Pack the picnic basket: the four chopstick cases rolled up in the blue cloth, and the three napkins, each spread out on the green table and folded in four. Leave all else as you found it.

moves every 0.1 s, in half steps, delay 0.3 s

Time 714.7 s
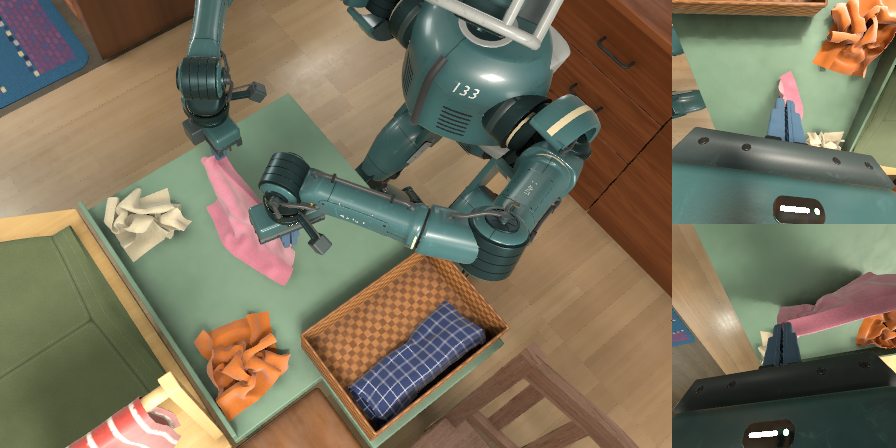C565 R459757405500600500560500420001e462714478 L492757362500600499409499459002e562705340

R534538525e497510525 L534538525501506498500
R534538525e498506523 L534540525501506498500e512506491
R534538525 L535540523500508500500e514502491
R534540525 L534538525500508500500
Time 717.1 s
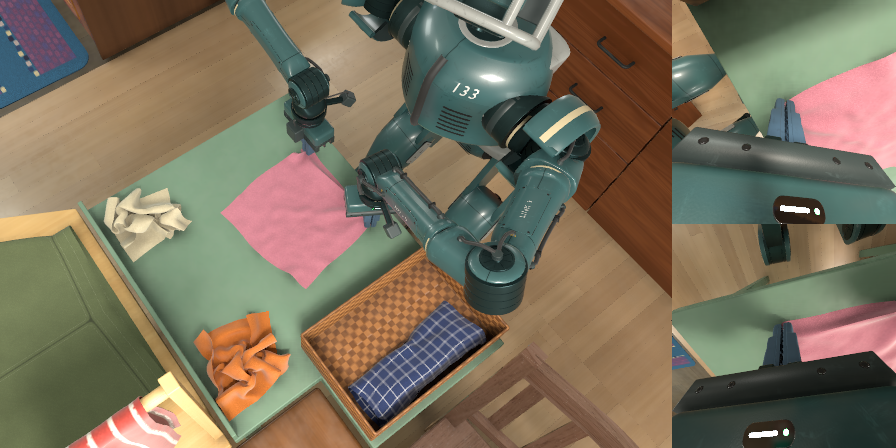C565 R498801435500600500560500420001e458731496 L529801391500600499400500490002e566719332

R500504500 L501506498
R500508500 L500508500
R499508502 L500508500
R499506502
R499504502
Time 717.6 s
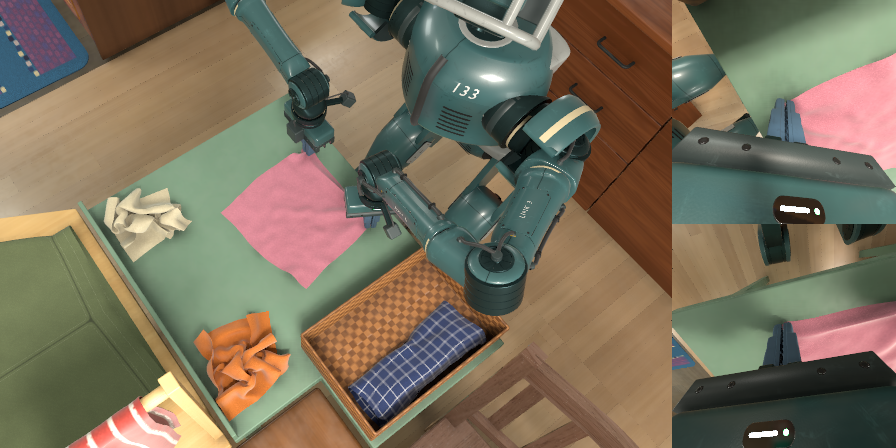C565 R498802435500600500560500420001e458731496 L529802391500600499400500490002e566719332

R499504502
L501502498
R499504502
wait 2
R499504502502500501510 L503502500500500500510
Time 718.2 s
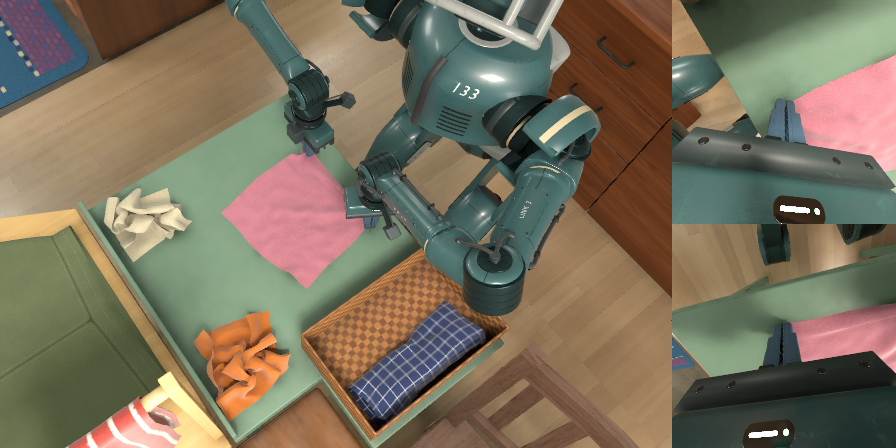C565 R498803435500600500560500420001e458732496 L529802391500600499400500490002e566720332

R498504503502500501506 L506502499500500500506
R496504505500500500505 L507502500500500500509
R495504506 L506502499
R496502505500500500506 L506502499500500500509
R496502505 L504502501
R496502505500500500505 L504502501500500500507
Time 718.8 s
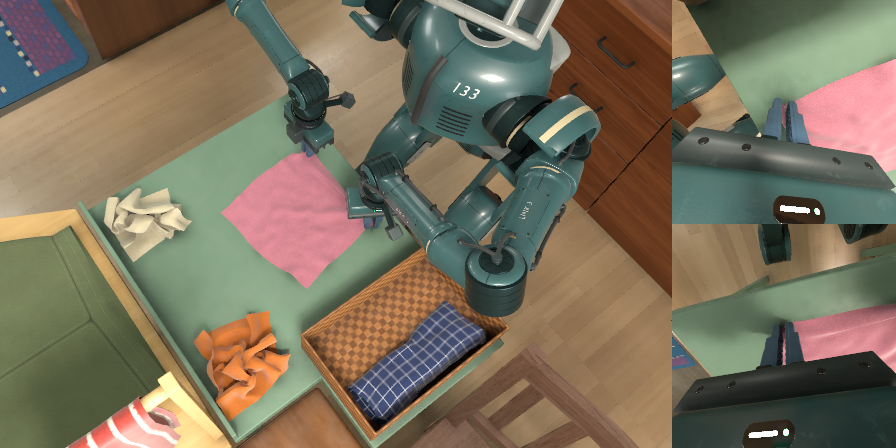C565 R498803435500600500560500420010e458732497 L530803391500600500400500490010e566720332

R496502505 L507502500
R496502505500500500505 L507502500500500500506
R496502505 L507502500
R498504503
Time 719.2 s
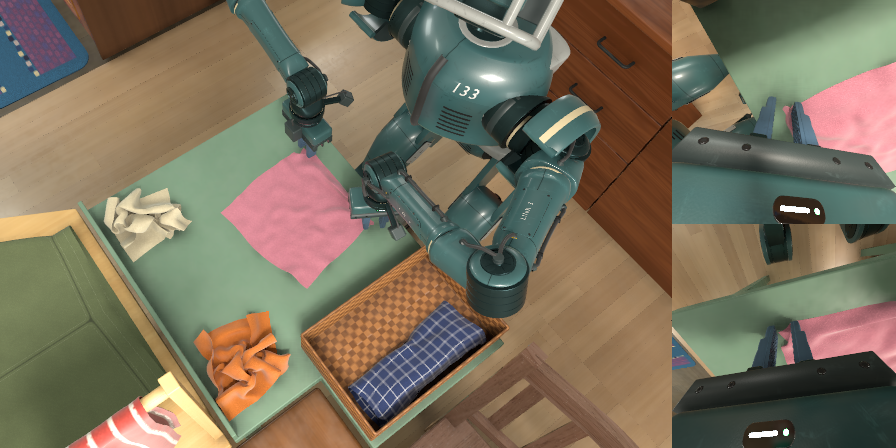C565 R497803436500600500560500420021e459732499 L532803391500600500400500490026e567720331

hold
R500502503 L502502501
hold
hold
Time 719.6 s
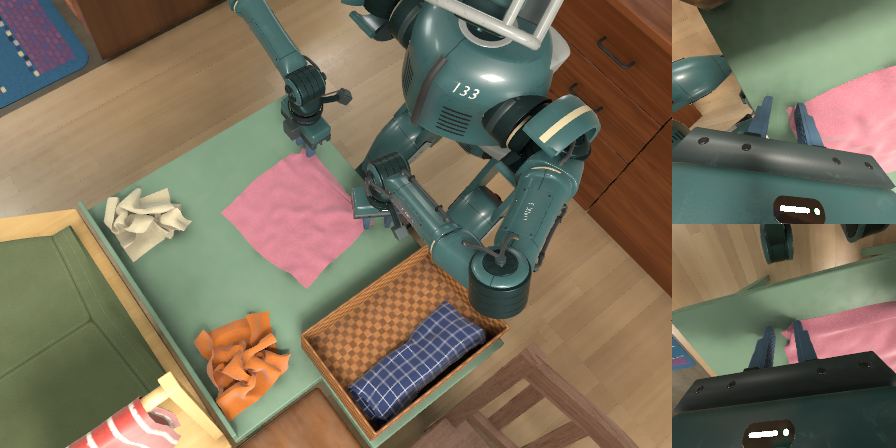C565 R496803437500600499560499420026e459732500 L533803391499600500400499490032e567720331

R499502502
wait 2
R499498502 L500498500
R499490502 L500490500
R500480500 L500482500
R501472498 L498474499500502500500
R500468500 L498470499
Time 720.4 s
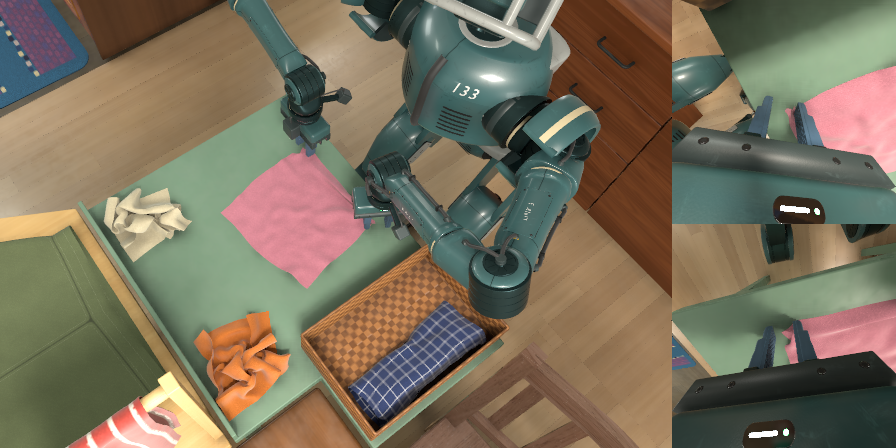C565 R496802437500600500560500420026e459732501 L533802391500600500400500490032e568719331

R495468504501508498500 L500470497500506500500
R487472508501518498500 L502472491500512500500
R483478510500526500500 L502478484500518500500
R481482513502530501500 L503482482500520500500
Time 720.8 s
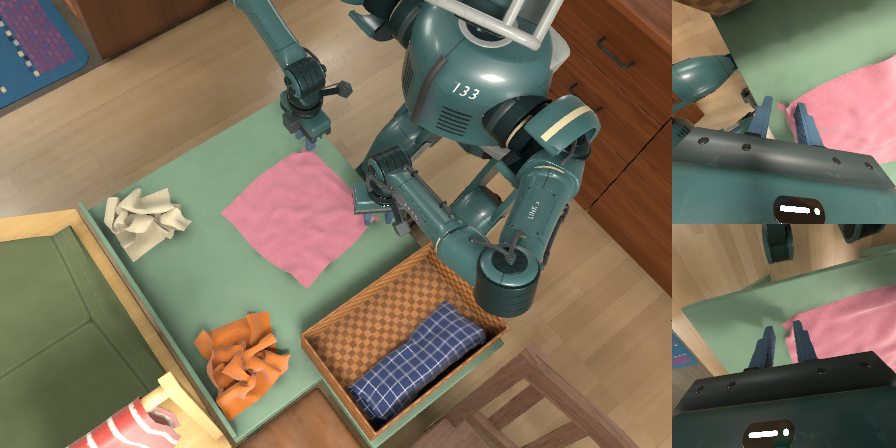C565 R496796437500600500560500420026e459729501 L533796391500600500400500492032e569717331

R482488514502528501500 L503488485500520500500
R483492513500526500500 L501492486500518500500
R486494509500520500500 L501494488500514500500
R491496506500514500500 L500496493500508500500
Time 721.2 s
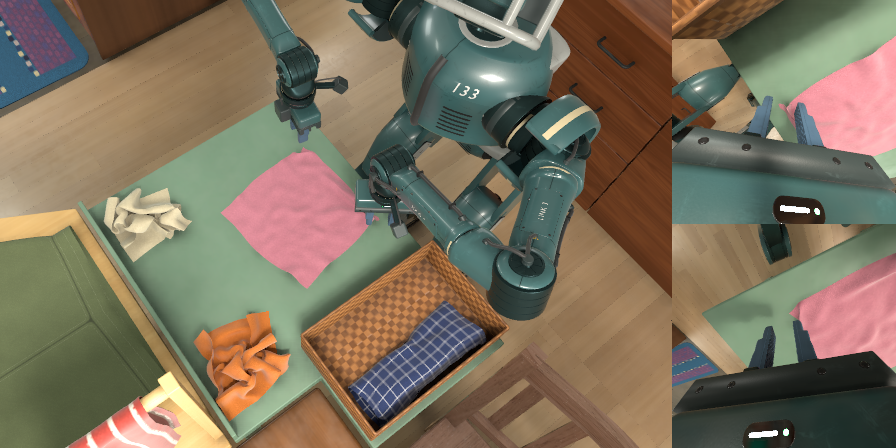C565 R492792440500600500543500410026e460728506 L534792388500600500400500505032e574715329

R496500502500508500500 L501498496498504499500
R497500500
hold
R500500500
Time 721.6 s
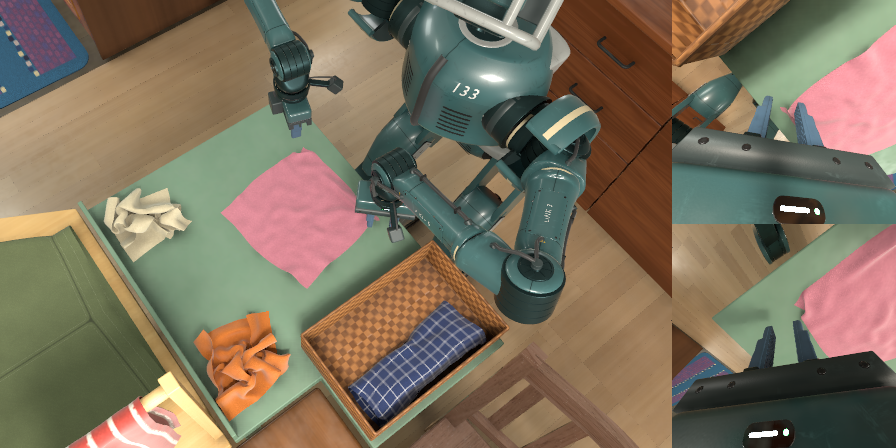C565 R490790441500600500530500405026e462728510 L534791386500600500401500514032e577715328

hold
R500500497500502500500
R497498490500504500500 L500502503
R493494480500508500496 L501502506502500501495
R486492468500512500500e495484466 L500504507
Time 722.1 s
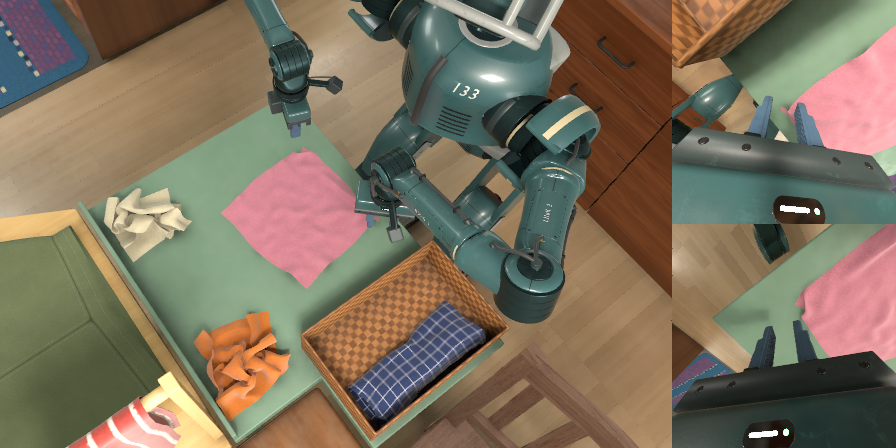C565 R490791441500600500529500404026e462728511 L534791386500600499401500514032e576715328

R485490457500516500496 L501504508501500498494
R483488445500520500500 L500504510
R484488441500520500497 L500504510500500500495
R485488439500522500500 L502506511
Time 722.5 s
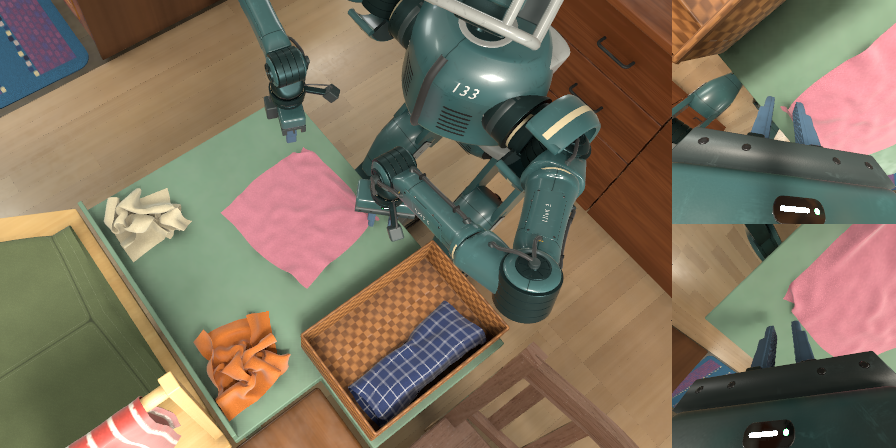C565 R488789436500600500522500403019e461726507 L534791387500600500401500514023e576715328

R487490441500522500497 L502506511500500500496
R489494437499520502500 L500506510
R492498437499520502497 L500506510500500500497
R495500436500520500500 L501506508
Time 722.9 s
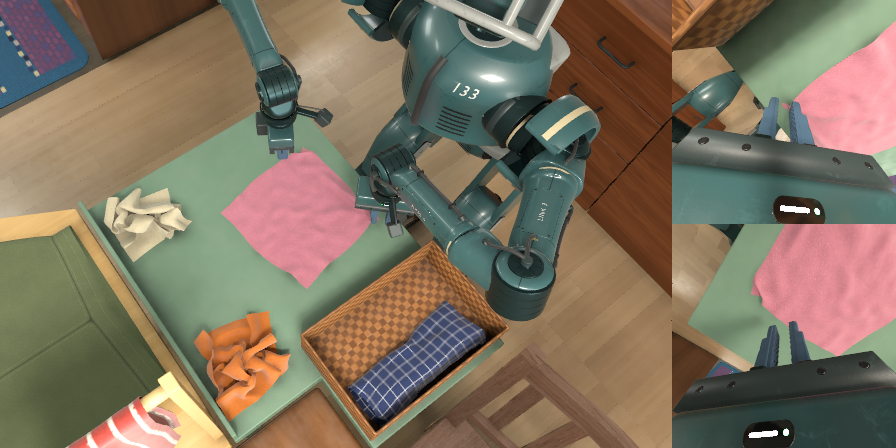C565 R484786423500600501506501400013e459724495 L534792389500600500401500514013e574715329

R499500437500518500500 L500506507
R499502437499516502500 L500506507
R499504437499516502500 L501506506
R501506438500516500500e514496441 L501506506
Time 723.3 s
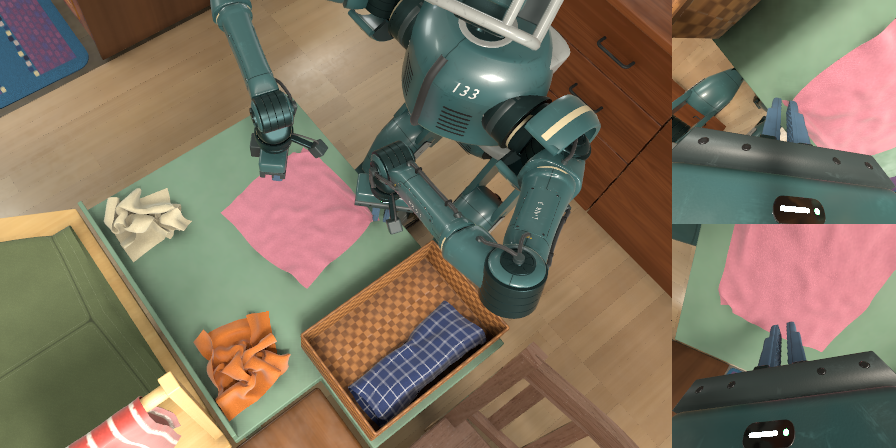C565 R483786409500600501491501400009e459723482 L534793391500600500401500514010e571716330

R503506435500516500497 L499506504502500501497
R503506438499514502500 L499504504
R508508439497514500494 L502506504501500498492
R511508438497514500500 L501506506e494494505
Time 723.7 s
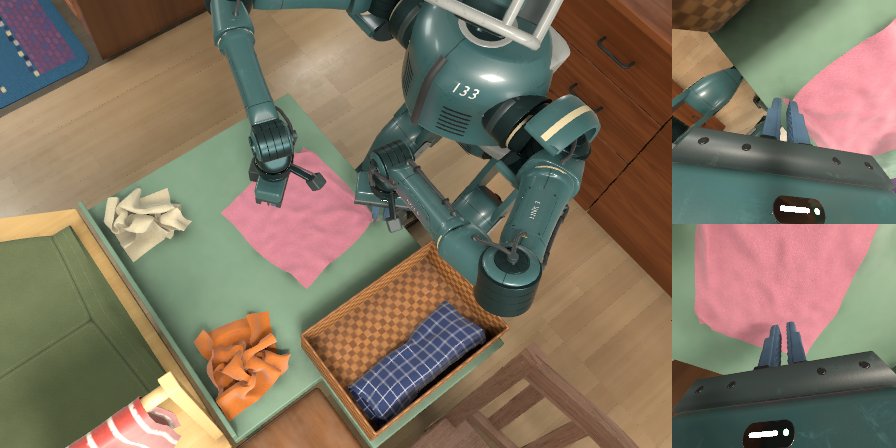C565 R483787396500600501479501402009e462723468 L534795392500600500401500514010e570716331

R513510438500516500500 L499508504e492494507
R518512441500516500500 L499506504e492502504
R523514445499516502500 L501508506
R528516448499516502500 L501510506
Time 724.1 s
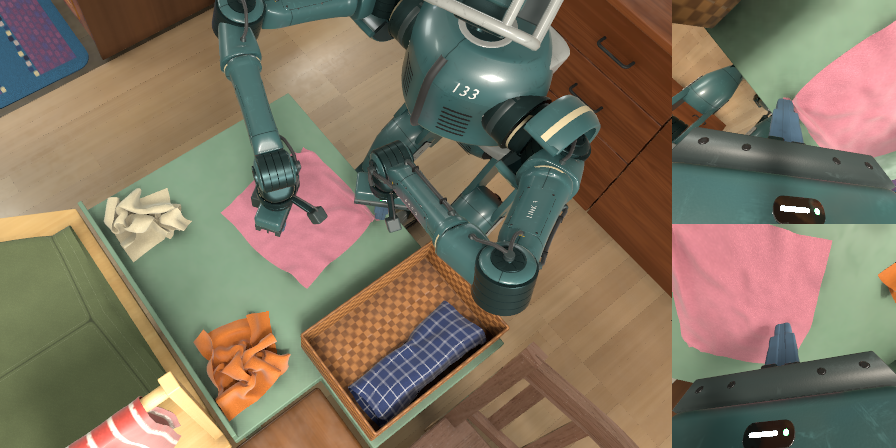C565 R485788382500600501468501405000e466724456 L534796393501600501401501514000e569717331

R531524451500516500500 L501510506
R533532455500516500500 L501512506
R530534462497514500500 L501512506
R527534470497512500500 L501510506
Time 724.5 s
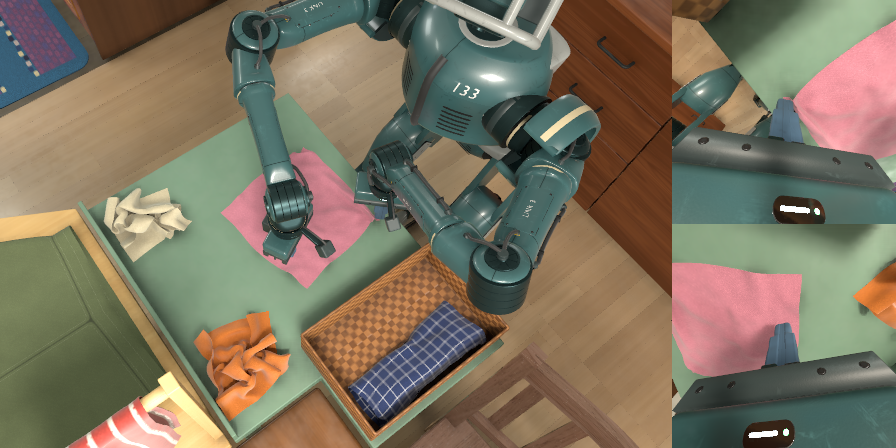C565 R491792370500600501457501410000e473727444 L534798395501600500401501514000e567717332

R518528479500510500500 L500508503
R512520487500506500500
R508510493 L500502500
hold
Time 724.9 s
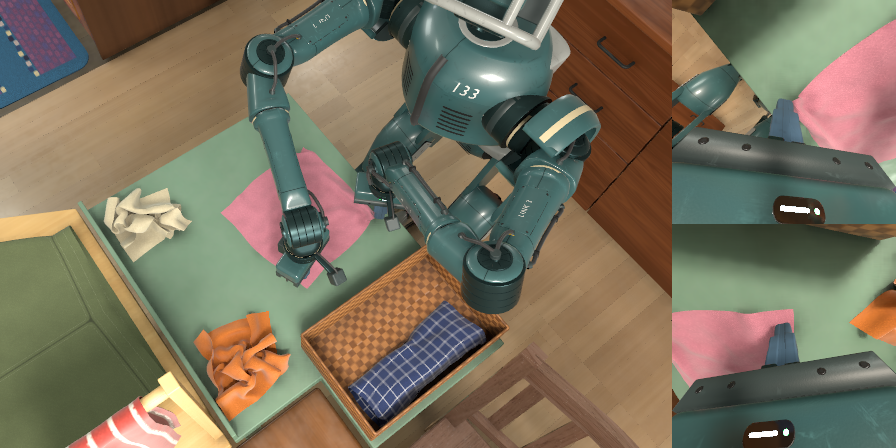C565 R497799363500600501448501415000e479731435 L534800396501600500401501514000e565719333

R501500498
hold
R500500500
R500502500 L500502500
R500508500 L500508500
R500512500 L500510500
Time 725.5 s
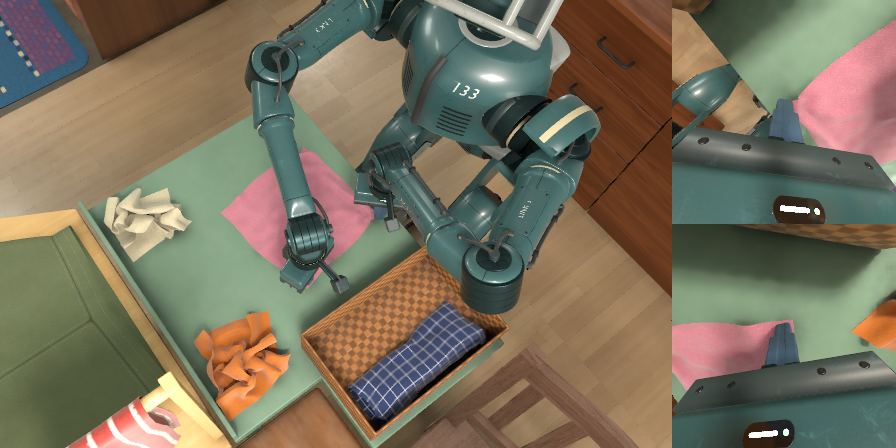C565 R499801361500600501446500416000e481733433 L534801396501600500401501514000e565719333

R500512500 L500510500
R500510500 L500508500
R500510500 L500508500
R500508500
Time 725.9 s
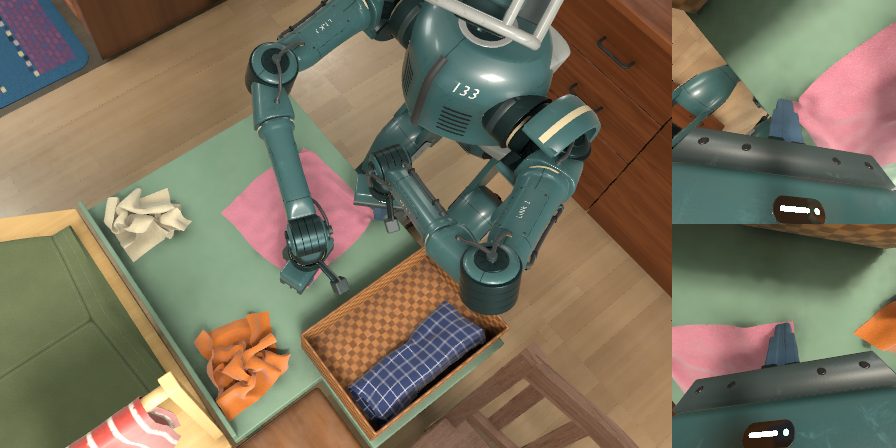C565 R499803361500600501446500416000e481734433 L534802396501600501401501514000e565720333

L500506500
R500506500 L500504500
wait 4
R498504499
R497504498 L500502500
R494504495
R492504494 L500504500
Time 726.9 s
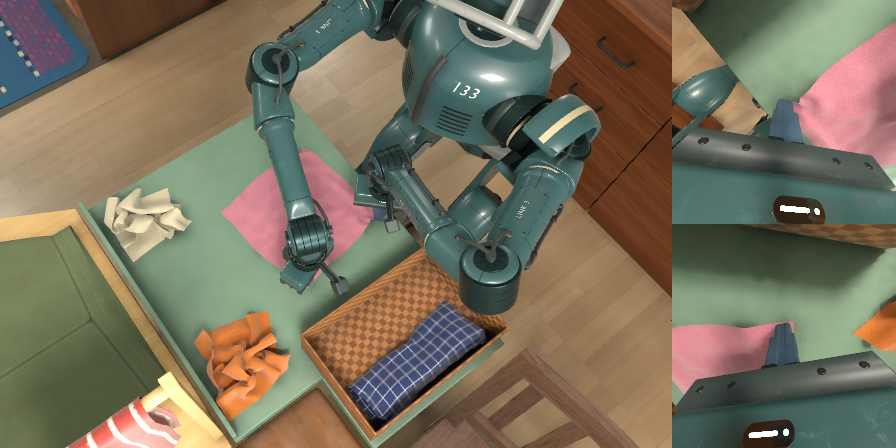C565 R499803361500600500446500416000e481734433 L534803396500600500401500514000e564720333

R492504494
R490504493
R490504493
R490504493
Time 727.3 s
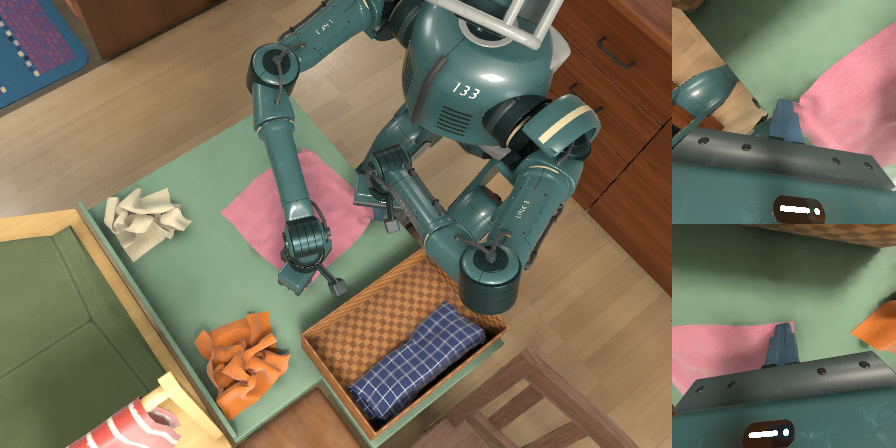C565 R497803360500600500446500416000e482734432 L534803396501600500401500514000e564720333

R490504493
R490504493
R490504493
R490504493
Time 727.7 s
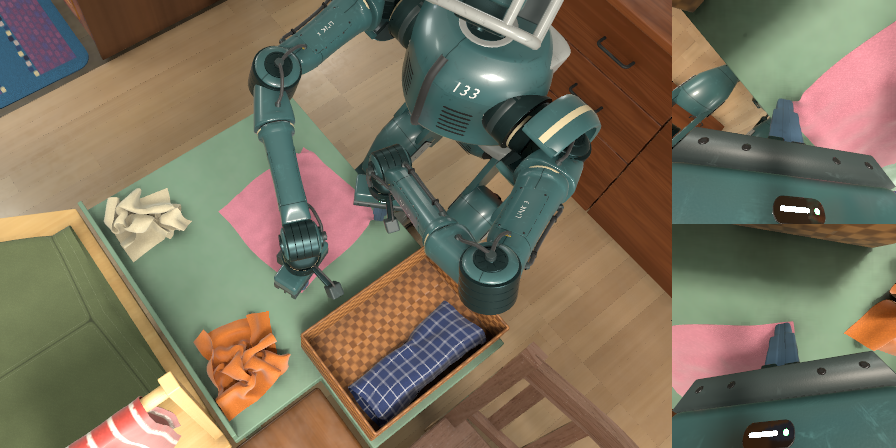C565 R496803359500600500446500416000e483735431 L534803396501600500401500514000e564720333

R490504493
R492504494
R494504495
hold
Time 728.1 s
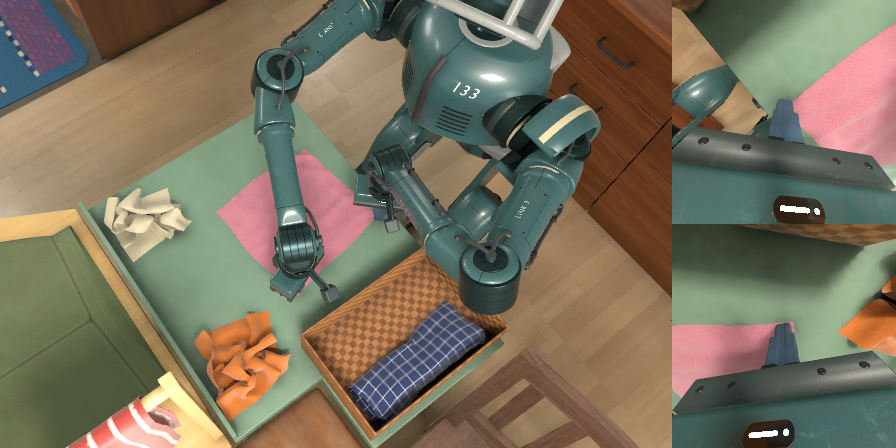C565 R494803357500600501446501416000e484736430 L534803396500600500401500514000e564720333

hold
hold
R498496499 L502498501
R498488499 L502490501500500500500
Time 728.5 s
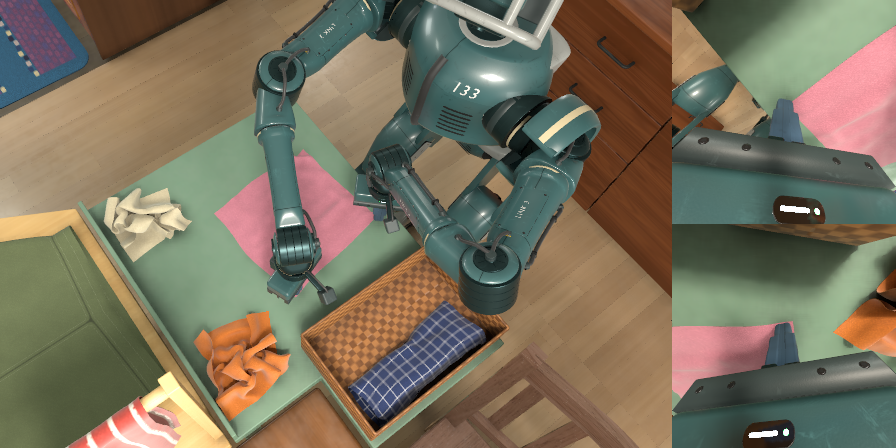C565 R493803357500600501446501416000e484736430 L534803396500600500401500514000e564720333

R500472503 L501474498
R501458508499498502500 L500464497
R501454526499496502500 L500466497
R501460543500492500500 L500476497
R497468555498492499500 L502484497
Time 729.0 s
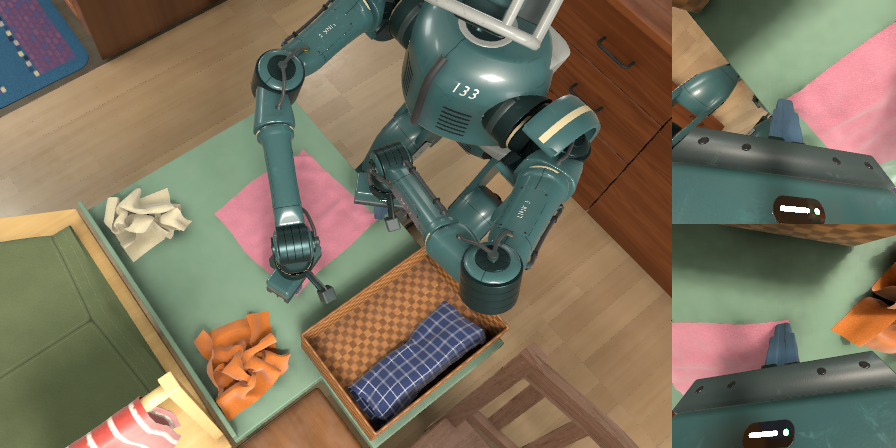C565 R493800357500600500446500416000e484734430 L534800396500600500401500514000e565719333

R495478561500490500510 L502490497500500500510
R494484562501490498507 L502492497500500500507
R494486562501492498508 L502494497500500500508
R494488565501492498500 L502494497
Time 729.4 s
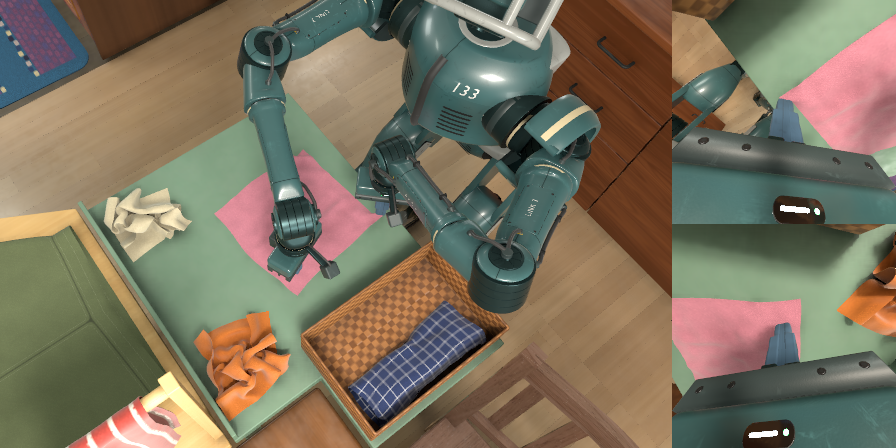C565 R493791365499600499450499413000e477728438 L535794395500600500401500514000e568716332

R494490565500490500503 L502496497500500500503
R494492562500490500500 L502496497
R494494565503492500500 L502498497498500499503
R494494565503492500500 L501498498
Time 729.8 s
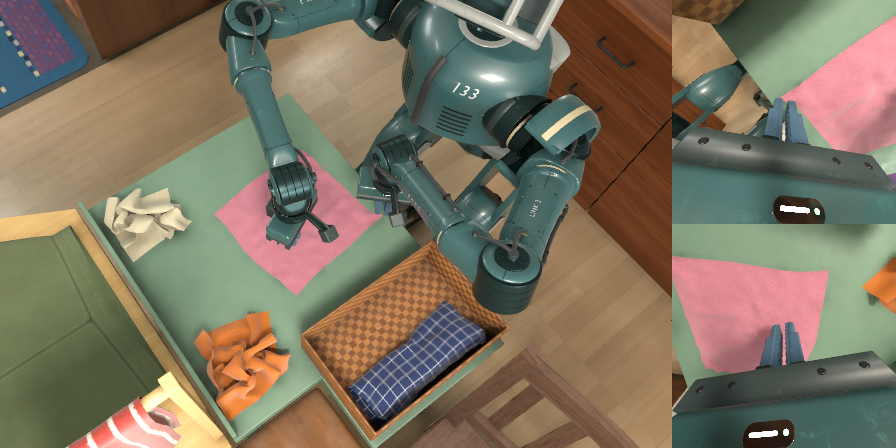C565 R491788379500600499456499410006e469724450 L535793394500600500401500514006e569715332

R496496566501490498504 L501498498500500500500
R499498566500490500500 L501498498
R500498564500490500500 L502500497500500500504
R500500564503490500500e491492556 L502500497
